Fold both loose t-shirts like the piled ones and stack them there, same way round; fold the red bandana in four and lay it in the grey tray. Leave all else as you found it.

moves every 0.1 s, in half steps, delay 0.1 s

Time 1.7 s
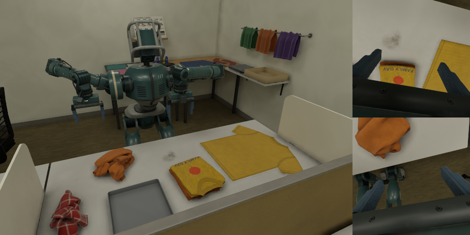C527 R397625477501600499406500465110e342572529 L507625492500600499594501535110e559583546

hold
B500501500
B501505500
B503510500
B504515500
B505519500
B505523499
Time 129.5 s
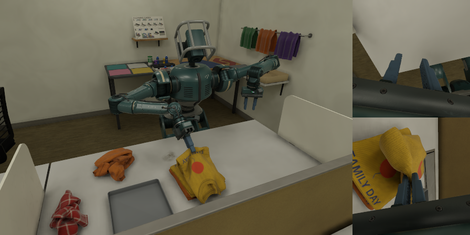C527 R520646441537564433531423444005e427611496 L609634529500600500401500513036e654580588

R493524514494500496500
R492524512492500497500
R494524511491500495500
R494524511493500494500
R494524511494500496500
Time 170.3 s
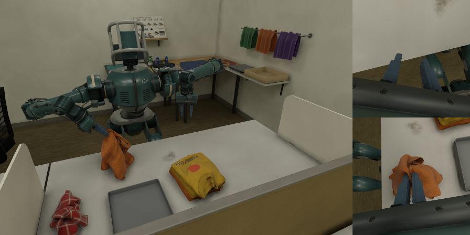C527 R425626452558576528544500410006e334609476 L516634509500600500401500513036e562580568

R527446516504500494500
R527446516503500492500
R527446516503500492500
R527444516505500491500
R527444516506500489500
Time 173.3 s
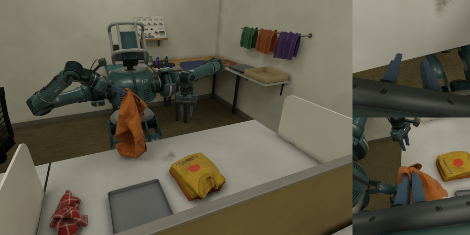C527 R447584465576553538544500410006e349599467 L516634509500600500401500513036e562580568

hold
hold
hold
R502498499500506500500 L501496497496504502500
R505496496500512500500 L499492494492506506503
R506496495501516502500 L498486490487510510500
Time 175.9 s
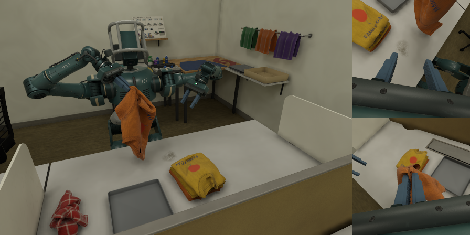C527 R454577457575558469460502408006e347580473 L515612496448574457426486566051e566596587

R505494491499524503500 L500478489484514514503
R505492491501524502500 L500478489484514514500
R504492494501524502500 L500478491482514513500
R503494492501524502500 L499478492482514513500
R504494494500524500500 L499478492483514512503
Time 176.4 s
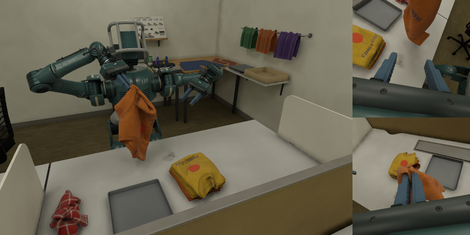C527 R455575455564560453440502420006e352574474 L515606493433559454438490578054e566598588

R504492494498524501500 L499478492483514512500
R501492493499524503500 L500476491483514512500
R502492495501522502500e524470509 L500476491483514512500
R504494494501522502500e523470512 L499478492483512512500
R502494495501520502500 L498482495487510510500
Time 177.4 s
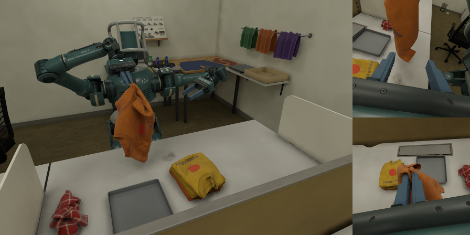C527 R457572453545562436418500442006e361563477 L515597490418538457454500589060e566599585

hold
hold
hold
hold
hold
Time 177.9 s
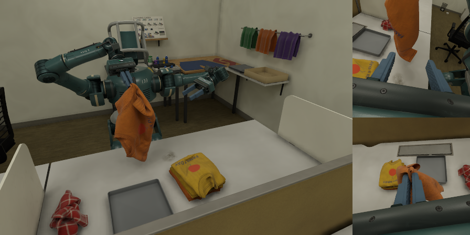C527 R457573453546562436418500442006e362563477 L515598490418538457454500589060e566599585

hold
hold
hold
hold
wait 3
R498512501 L499502498501500497500
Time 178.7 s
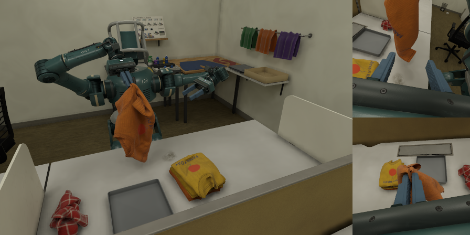C527 R457573453546562436418500442006e362563477 L515598490418538457454500589060e566599585

R495526502 L501504497502498495497
R490540502 L500508496505496491500e498486496
R486546504 L498512495506496489500
R482546504 L495514494507496486500
R480546504501498502500 L495516494508496488496
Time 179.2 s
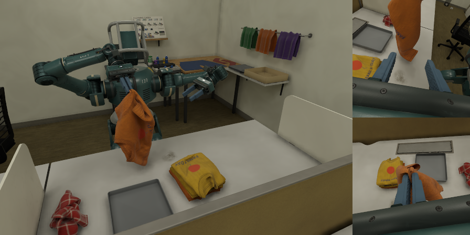C527 R455580453546562436418500442006e359566475 L515599490421544457452500588057e566597585

R478542505503492503500 L493518494509498485500
R476540506506488504500 L492520492510498483500
R469538505507486506500 L489522490512496482500
R468536506505486506500 L484524489512496482497
R463534505505486506500 L482528488510496483500
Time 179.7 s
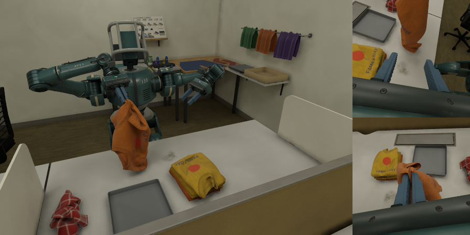C527 R449590454548564440422500437006e350574475 L513604488428556459450500587053e566594580

R461534506508484508500 L481530487510496483500
R459532505508484508500 L478532486512496482500
R456532504508484508500e449530523 L476532485512496482497
R454530505507486506500 L474532485512496482500
R454530505507486506500 L474532485512496482500
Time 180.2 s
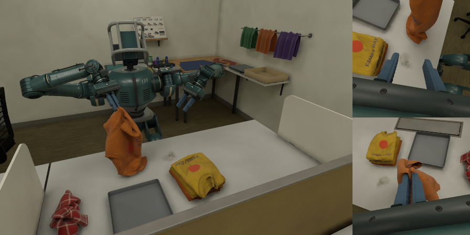C527 R438600456552571452433499426006e338583478 L507612484442573463446499584047e565588572

R454530505507484506500 L476534485510496483500
R456532504508484508500 L476534485510496483497
R457530506505486506500 L474534485512496482500e480464454
R459532505504488505500 L476532485513496481500
R459532505504488505500 L476530485513496481500
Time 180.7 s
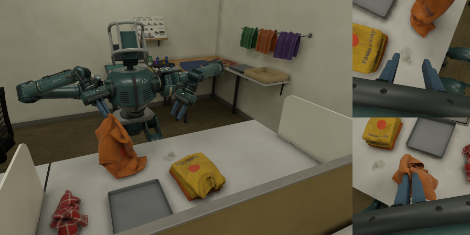C527 R426608457553576463443500418006e326592485 L500621480456585470443500582044e561581561

R460530504502488504500 L476532485513496481497
R460528504502490504500 L474532485515496480500
R459530505502490504500 L471532484515496480500
R459530505502488504500 L471534484513496481500
R459530505502488504500 L473534484513496481497
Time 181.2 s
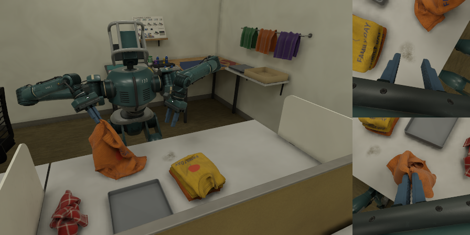C527 R415617458554579470452500412006e317599495 L493630475473594481440499580041e552573546

R459528505503488503500 L470534483515496480500
R458528503503488503500 L468534482515496480500e440482439
R458530503502490504500 L468534482513494481500e436486441
R460528504502490504500 L469532483513496481500e438492444
R467522504502490504500 L474526485511496486500
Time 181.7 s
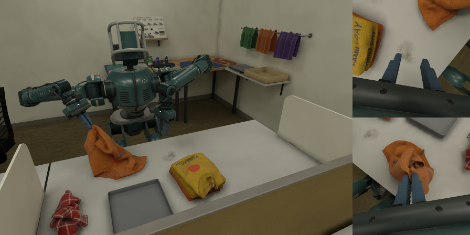C527 R403625459554581477462500408006e311605505 L485639471491599493437500577038e537568530

R475518502 L479522487509498490497
R486510502501496502500 L489512494504498494500
hold
R500500500500500500500
hold
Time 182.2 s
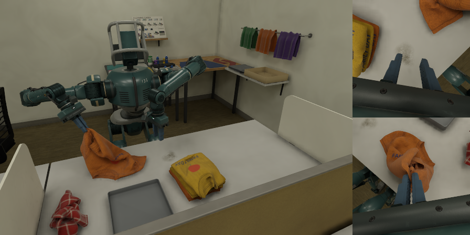C527 R398629460554582481467500406006e309607510 L480644468500600500435500576035e528568522

hold
hold
hold
hold
hold
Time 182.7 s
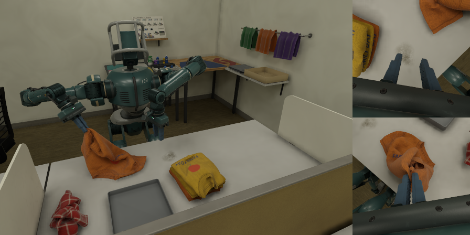C527 R398629460554582481467500406006e309607510 L480644468500600500435500576035e529568522

hold
hold
hold
hold
hold
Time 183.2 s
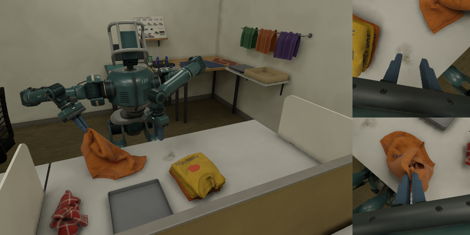C527 R398629460554582481467500406006e309607510 L480644468500600500435500576035e529568522

hold
hold
R492508501 L493504494500502500500
R485516505 L484508488500504500500
R477528508 L475512483500504500500
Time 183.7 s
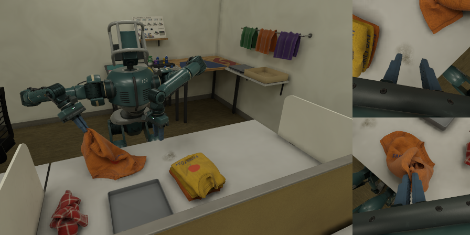C527 R397629460554582481467500406006e309608511 L480644468500600500435500576035e528569521

R472534510 L471514480500506500500
R471536509 L469516479500506500500
R474536510 L469518479500506500500
R475538509e493516538 L468518477500506500500
R475536509 L468520477500506500500
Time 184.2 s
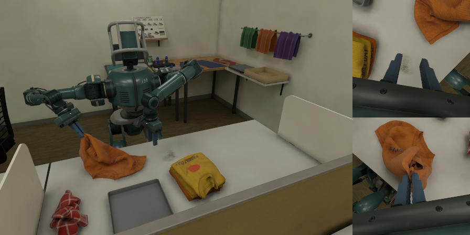C527 R390638462554582481467500406006e306611521 L472648463500600500439500579035e521572515

R477536508 L469520479500506500500
R479538507 L469520479500506500500
R481538506501500502500 L469520479498504501500
R483538505502500504500 L469522479498504501500
R484538507503500507500 L469522479500506500500
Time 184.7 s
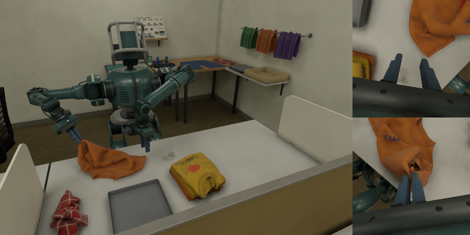C527 R385647464554582481467500406006e305613530 L464653457500600501443500582035e513577509

R484540507505500511500 L469524479500506500500
R485538505503500512500 L469526479500504500500
R486538504503500512500 L469526479500504500500
R487540506502500510500e501500497 L467526480498504501500
R487540506504500509500e499502498 L469526479498504501500
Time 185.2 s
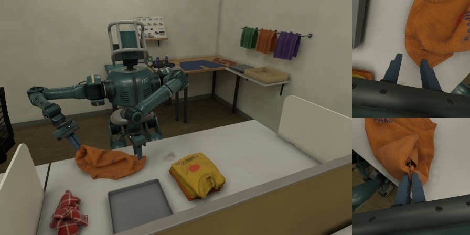C527 R380657466547587483466500406006e305612531 L456659452500600501447499585035e504584504

R491532504504500509500 L473522484500504500500
R494522501503500507500 L481516487500504500500
R496512502 L490510493
R498504501
hold
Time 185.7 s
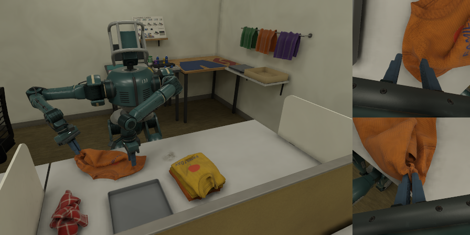C527 R378666467540591486466500406006e305611529 L449665447500600500450500587035e497590501

hold
L500500500
R500500500500500500506
hold
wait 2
R500500500500500500514
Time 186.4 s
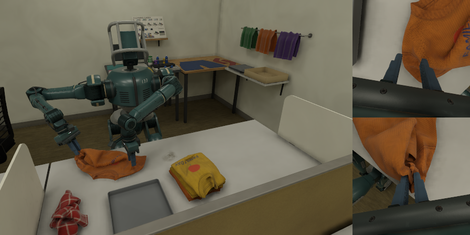C527 R378666467540591486466500406012e305611529 L449665447500600500450500587035e497590501

R500498500
R500496500500500500510
R495486502
R491480504
R493486503
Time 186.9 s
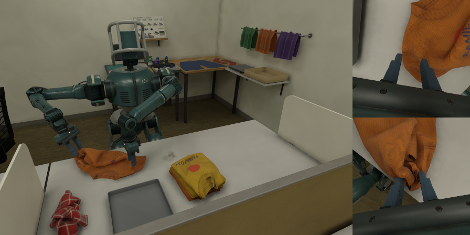C527 R378665467540591486466500406030e305612530 L449665447500600500450500587035e497590501

hold
hold
hold
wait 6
R501486497500502504500 L499502498500500500497
R502472495501506508500 L499504498
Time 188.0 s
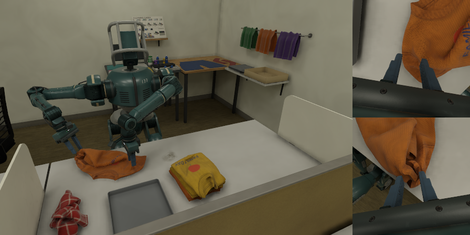C527 R377663467540591486466500406030e305612531 L449665447500600500450500587035e497590501

R504460489506510513500 L499508498
R505458487506512515500 L498508496499498498500
R510472483507512516500 L497510497
R514490478507512516500 L497508497500500500500
R524500470506514515500 L498508496
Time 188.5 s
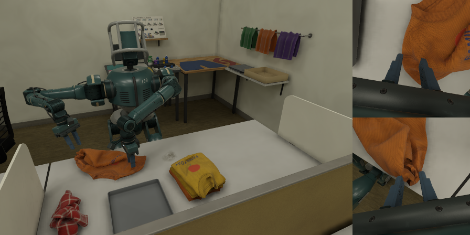C527 R378654464527595487458500409030e306610521 L448667447501600500449500586032e496591501

R530502465506514515500 L499506498
R534504463508514514500 L499506498500502500500
R537504460508514514497 L499506498
R537504460508514514500 L499506498
R534506463508512514500 L499506498
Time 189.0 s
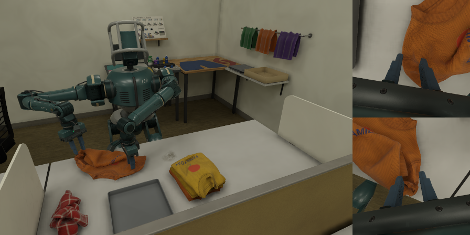C527 R387655454513599492446501416027e314606499 L448669446500600500450500587032e495592500

R526508469506512513500e545484443 L499508498500502500500
R518510477506512513500 L498510496
R512522484504510509500 L497510497
R509538490505506506500 L497512499
R504540494504504505500 L499510498
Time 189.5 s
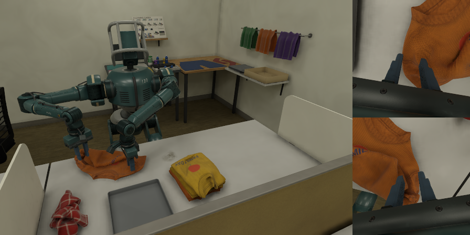C527 R393659447502600498438500422027e325604484 L448671445500600500451500587032e494594500

R503534497503504503500 L499508498
R501520497501502502500
hold
hold
hold
hold
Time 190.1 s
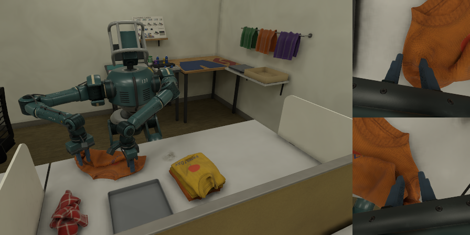C527 R394665447500600500436500423027e327605482 L448672445500600500451500587032e494595500

R501506502500498500500 L500502500
R502512504500496500500
R502520504502492499500 L500506500
R502524504502490499500 L499506503
R502528504500490500500 L499508503
R503528503500492500500 L500508500
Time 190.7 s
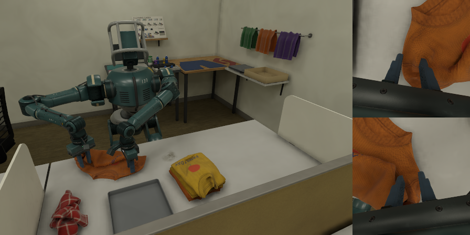C527 R394668447500600500439500420027e327606482 L448673445500600500451500587032e494596500

R503528501 L500510500
R500526500500498500500 L501512502
R500522500 L501510502
R500516500 L500508500
hold
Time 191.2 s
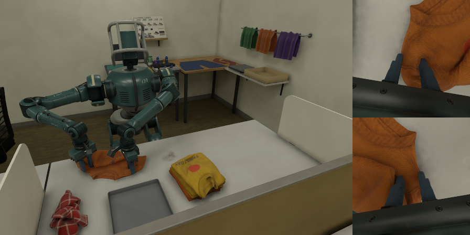C527 R394676448500600500443500418027e328608481 L448676446500600500451500587032e494597499

hold
hold
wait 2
R500502500 L500502500
R500504500 L500504500
R500506500 L500506500
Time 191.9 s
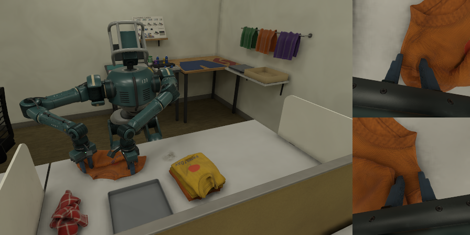C527 R394677448500600500443500418027e328609481 L447677446500600500451500587032e494598499

R500508500 L500508500
R500508500 L500508500
R500506500 L500506500
R500508500 L500508500
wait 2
R500506500
L500506500
hold
R500506500500500500496 L498506501500500500494
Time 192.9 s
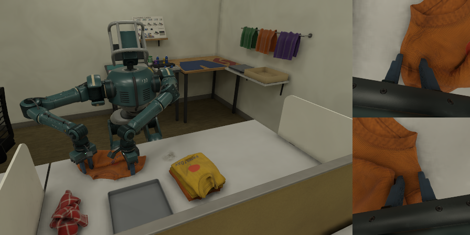C527 R394678448500600500443500418027e328609481 L448677446500600500451500587032e494598499

L499506503
R501506502 L499506503500500500490
hold
R500506500500500500497 L500506500500500500505
R501506502
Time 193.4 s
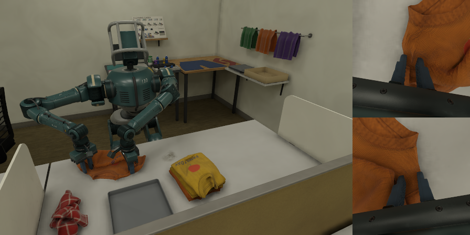C527 R394678448500600500443500418023e328609481 L447677446500600500451500587019e494598499

hold
hold
R501508502500500500496 L499508503500500500495
hold
R499506503
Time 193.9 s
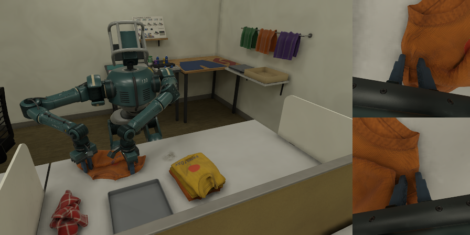C527 R395678448500600500443500417017e328609481 L447677446500600500451500587023e494598499

L500506500
R501508502503500501496 L500506500500500500496
hold
L500506500
R499506503
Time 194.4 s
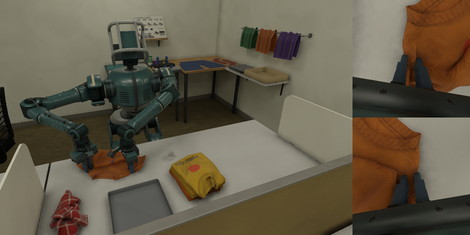C527 R395678448500600500444500417013e328609481 L447677446500600500451500587015e494598499

R499506503500500500497 L500508500500500500495
R501506502500500500497 L499508503
hold
L500506500
R501508502500502500497 L499506503500500500497
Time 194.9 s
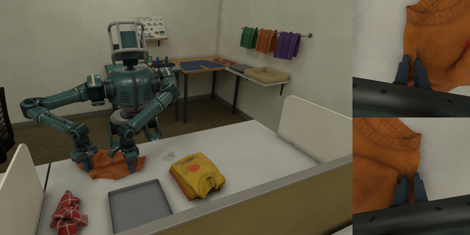C527 R395678448500600500444500417010e328609481 L447677447500600500451500587011e494598499

hold
R499506503
R499506503502498499503 L500508500502500499500
R501508502503498501497 L499508503502500499497
R501508502501500502497
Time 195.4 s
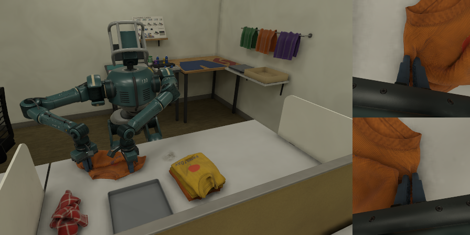C527 R395678449500600499443500418006e328609481 L447677447500600499451501587007e494597499

L499508503500500500504
R499506503502500499504
R499506503502500499495 L499506503500500500495
hold
R499508503 L499508503
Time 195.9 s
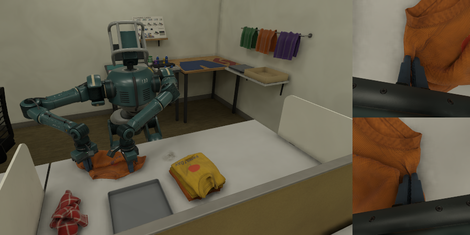C527 R395678449500600500443500418002e328609481 L447677447501600499451501587004e494597499

L501508502503500501500
R499506503
hold
hold
R499508503
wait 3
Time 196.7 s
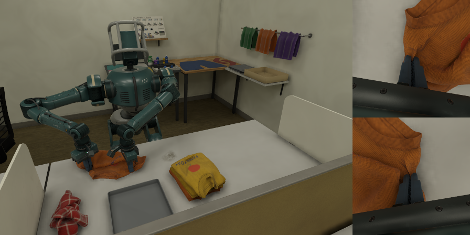C527 R395678449500600499443500418002e328609481 L446677447500600500451500587003e494597499

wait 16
R501494502502496499500 L502492504500500500500
R501478502501490497500 L503478507499502503500
R504456500498484496500 L506458508498502505500
R509442500496482495500 L509446511498500505500
R512442501498480495500 L512442512498500505500
R512444501498480495500 L514444516498502505500
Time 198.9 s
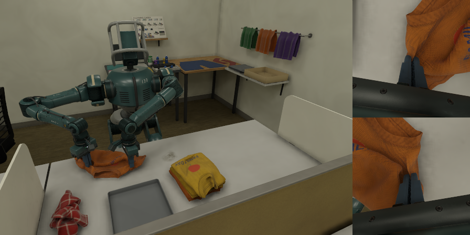C527 R396670449503600499452500412002e327608482 L448670449497600498452500587003e499591501

R512446501498480496500 L514446518498502505500
R516448502499480494500 L516450517498502505500
R519452504499480494500 L519452518498502505500
R522454505499482494500 L524454520498504505500
R527454506499482494500 L528454523498504505500
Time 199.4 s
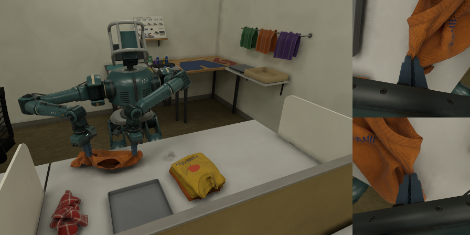C527 R400655450509600498469501405002e327604482 L452655454492600496453500588003e509582506

R531454506499480494500e513478490 L530454524498504505500
R532456508499480494500e516480486 L531456526498502505500e544472531
R535456509499482494500e518484486 L533456525499502507500e545472532
R535460511499482494500 L534458527499504507500
R537462510499480494500 L536462526498504505500
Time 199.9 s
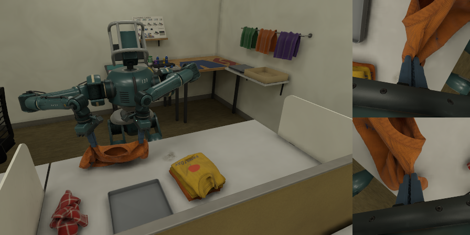C527 R408643452515599499486501401002e331600479 L460643460487599493456500590003e521574514

R537460510499480494500 L537460525498502505500
R537460510499480494500 L536460526498502505500
R537460510499482494500 L536460526498504505500
R537460510499484494500 L537460525498504505500
R538462512499484494500 L537460525498504505500
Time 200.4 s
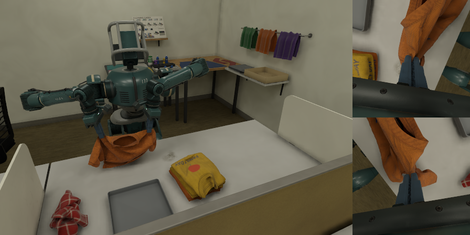C527 R418632455520598502504501400002e337596474 L469632467481598492459500591003e533571524

R538464512502484495500 L537464525500504504500
R540464511502482495500 L537464523500504504500
R541464513502482495500 L539464524498504505500
R541464514499484494500e534478487 L541464523498504505500
R543464514499484494500e535476489 L541464523498504505500
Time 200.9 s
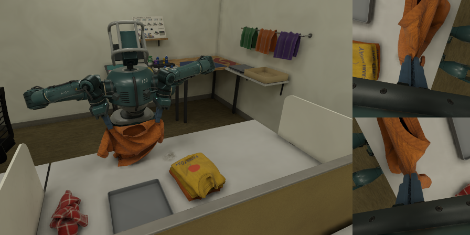C527 R429622458525597506519502402002e346592470 L480622473476597490462500592003e543571534

R545466513502484495500 L539464524498504505500e526498543
R542468512502484495500 L541466523
R538474512500486496500 L535472519499502503500
R528480509500490496500 L526480515499502503500
R515490504 L515490509501502502500
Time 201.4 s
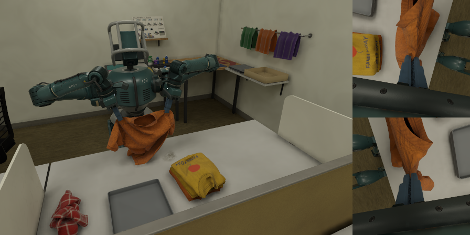C527 R440614461528595510533501406002e355587467 L490613480472595489464500593003e550571545

hold
hold
hold
R500500500
hold
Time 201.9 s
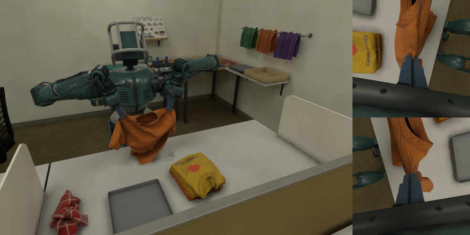C527 R442612462529595511535500406002e357587466 L492612481471595490465500594003e551572546

hold
hold
hold
R500496500 L500498500
R500488500e500486500 L500488500e501488502
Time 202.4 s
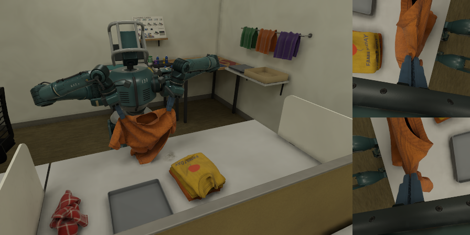C527 R442612462529595511535501406002e357587466 L492612481471595490465500594003e551572546

R500476500e500474500 L500476500e501474502
R500464500e500462500 L500464500e501462502
R500456500e500458500 L500456500e500458500
R500446500e503452501 L500446500e498454501
R500450500e503456501 L500450500e498456501
